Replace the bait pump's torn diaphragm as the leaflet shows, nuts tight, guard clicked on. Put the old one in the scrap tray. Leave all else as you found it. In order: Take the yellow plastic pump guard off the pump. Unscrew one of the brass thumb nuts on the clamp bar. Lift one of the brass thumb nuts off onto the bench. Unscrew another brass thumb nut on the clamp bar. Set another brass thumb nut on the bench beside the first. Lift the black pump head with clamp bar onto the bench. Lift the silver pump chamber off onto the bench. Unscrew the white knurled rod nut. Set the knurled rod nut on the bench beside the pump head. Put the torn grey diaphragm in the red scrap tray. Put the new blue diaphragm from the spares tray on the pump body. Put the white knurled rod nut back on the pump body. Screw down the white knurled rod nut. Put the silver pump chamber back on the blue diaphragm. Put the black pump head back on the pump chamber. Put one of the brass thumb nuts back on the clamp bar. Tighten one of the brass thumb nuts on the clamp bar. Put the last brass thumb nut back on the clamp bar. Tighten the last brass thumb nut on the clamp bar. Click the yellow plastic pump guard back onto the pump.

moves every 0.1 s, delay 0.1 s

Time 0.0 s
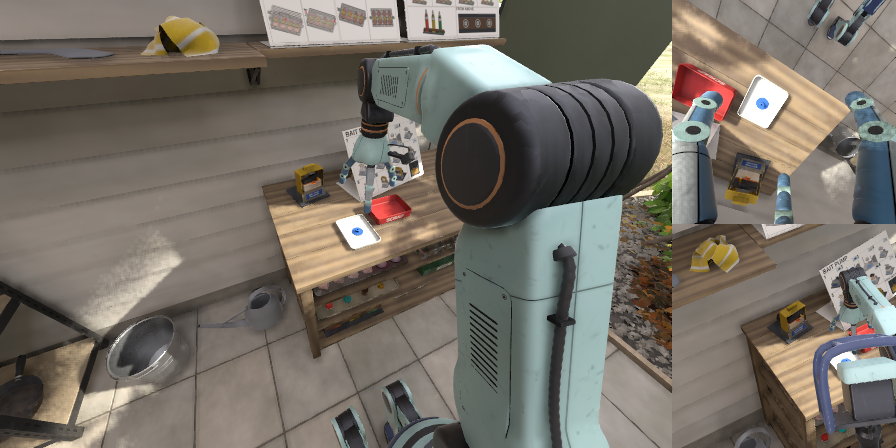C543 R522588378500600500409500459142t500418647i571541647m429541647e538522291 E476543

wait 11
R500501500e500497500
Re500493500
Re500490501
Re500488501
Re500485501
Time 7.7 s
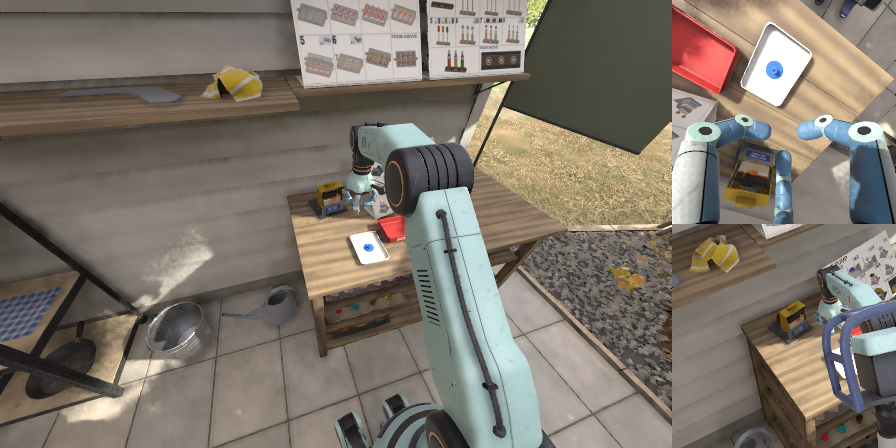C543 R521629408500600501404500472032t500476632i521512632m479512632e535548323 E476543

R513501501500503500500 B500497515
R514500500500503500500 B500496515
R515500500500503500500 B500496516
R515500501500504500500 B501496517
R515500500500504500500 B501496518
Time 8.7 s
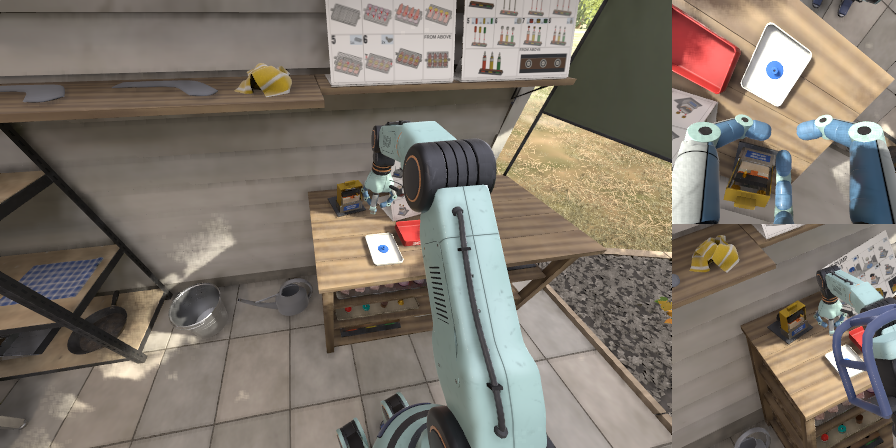C543 R537629408500600501401500485032t500476632i521512632m479512632e541546323 E476543

R517500499500504500500 B501496520
R517500498500504500500 B500496520
R518500497500504500500 B500495520
R518500497500504500500 B501495521
R519500498500505499500 B501495521
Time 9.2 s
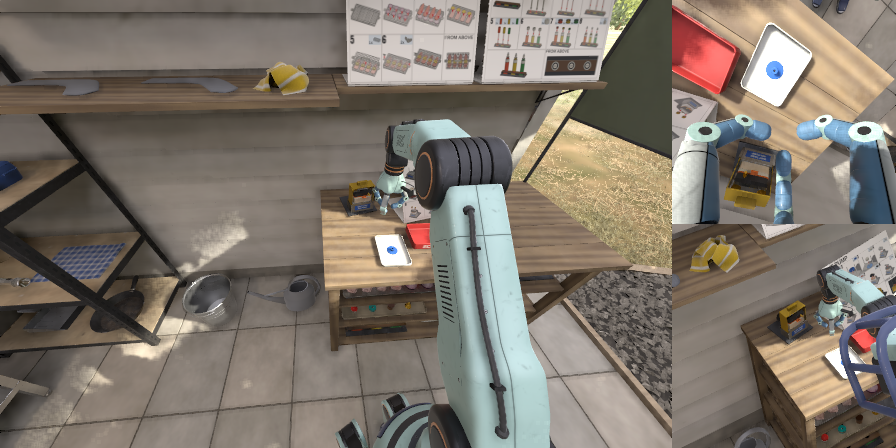C543 R547629407500600501400500492032t500476632i521512632m479512632e545544322 E476543

R518501497500505499500 B501495522
R518500496500504500500 B501495522
R520499496500504500500 B501495523
R519500496499505500500 B500495523
R519500495499505500500 B500494523
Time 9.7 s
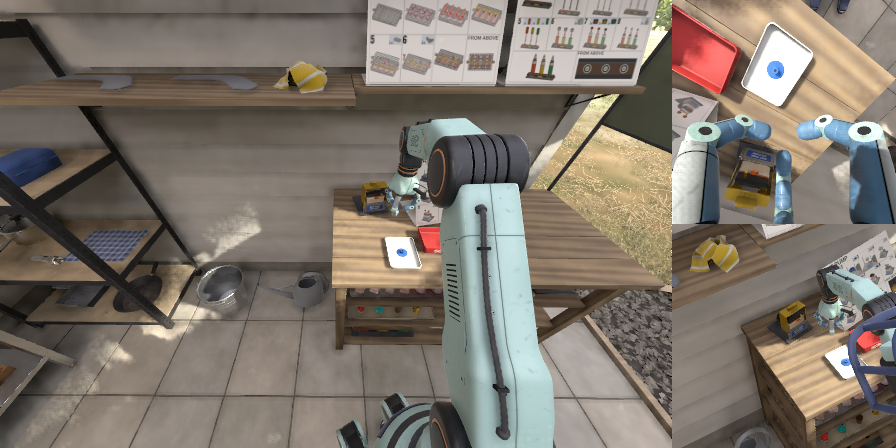C543 R557629405500600501400500501032t500476632i521512632m479512632e550543321 E476543

R519500494500505500500 B501494523
R520500494500505500500 B501495523
R519500495500504500500 B501495524
R519500494500504500500 B501494524
R520500493500505500500 B501494524
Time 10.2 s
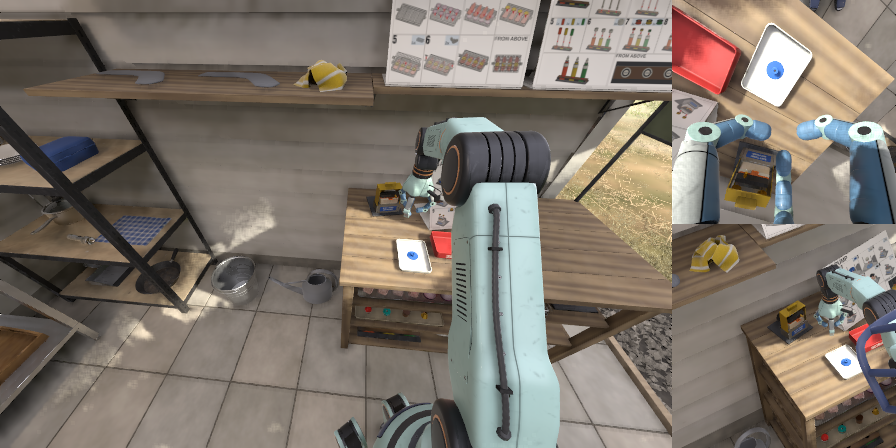C543 R568629402500600500400500510032t500476632i521512632m479512632e554541319 E476543

R521500493500505500500 B500494524
R520500492500505499500 B500494525
R519500491500505499500 B501494525
R519500492500505500500 B501495525
R520500492500505500500 B501495525
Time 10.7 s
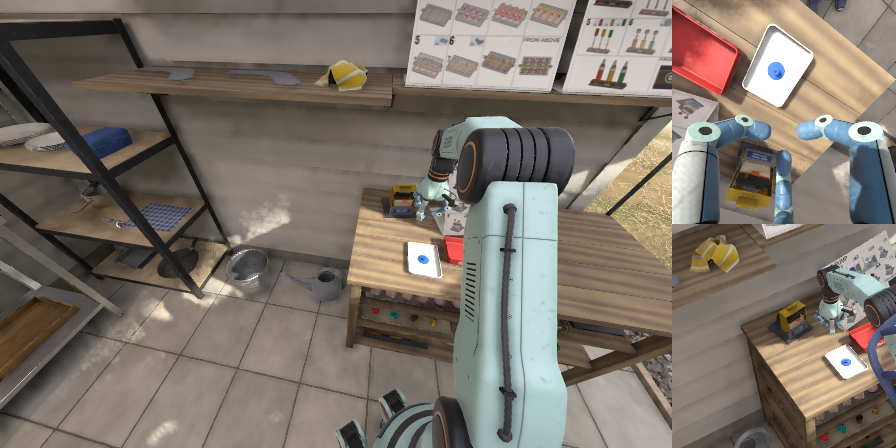C543 R579629398500600501402500519032t500476632i521512632m479512632e558539317 E476543

R520500490500505500500 B501494525
R519500490500505500500 B501494525
R520500490499506500500 B501494526
R519500489499505500500 B501494525
R518500489500505500500 B501494525
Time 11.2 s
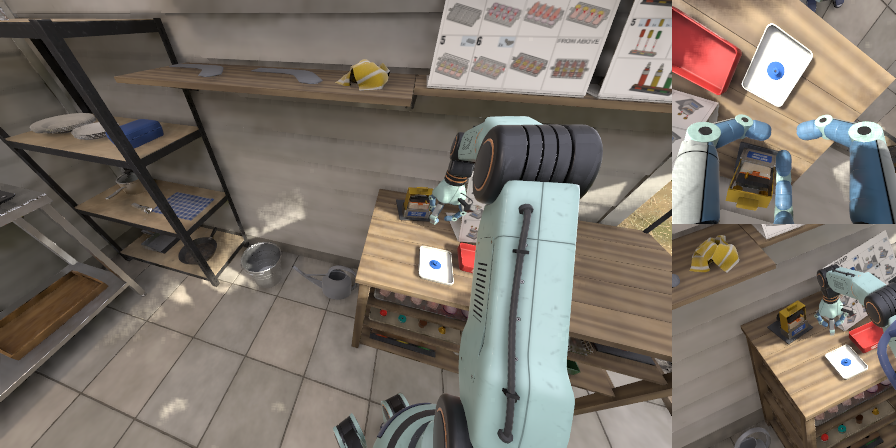C543 R590629392500600500404500529032t500476632i521512632m479512632e562537314 E476543

R519500488500505500500 B501494526
R519500488500505500500 B500494525
R519500488500505499500 B500494525
R518500488500505499500 B501494525
R517500487500505500500 B501494526
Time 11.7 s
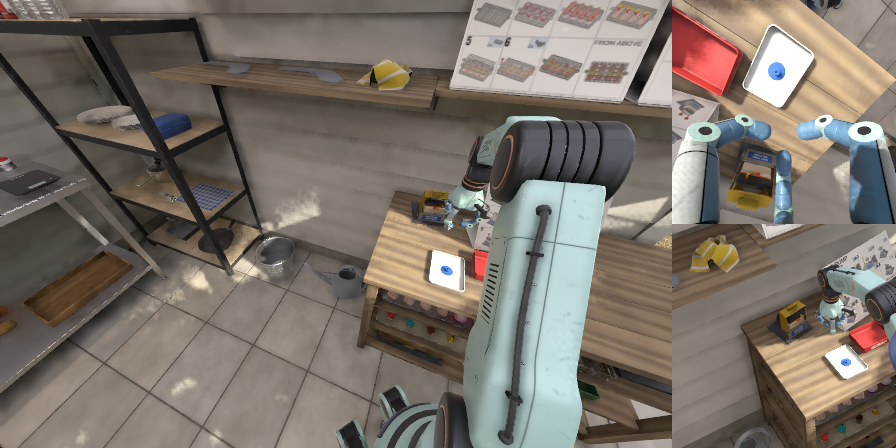C543 R600629386501600500407500538032t500476632i521512632m479512632e566535311 E476543

R516500488500505500500 B501494525
R517500487500505500500 B501494525
R517500486500505500500 B501494525
R517500486499505500500 B501494525
R516500486499505500500 B501494525
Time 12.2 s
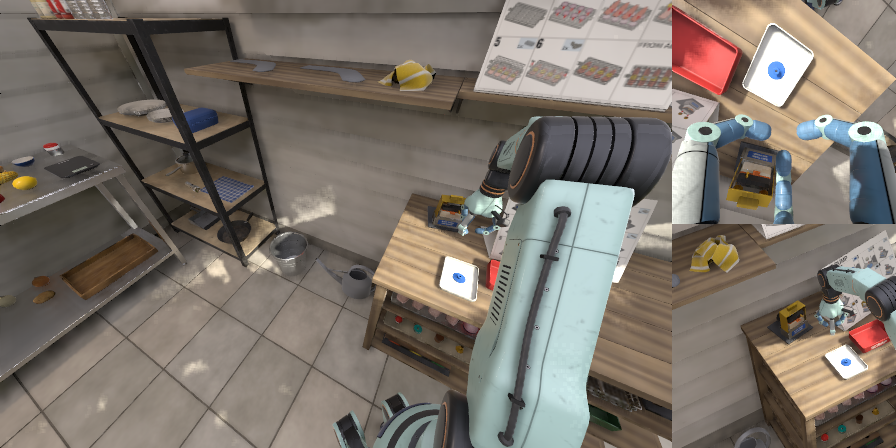C543 R609629378500600501412500547032t500476632i521512632m479512632e569533308 E476543

R516500485500505500500 B501495525
R516500485500505500500 B500495525
R515500485500505500500 B500494525
R515500485500505499500 B501494525
R515500485500505500500 B501494525
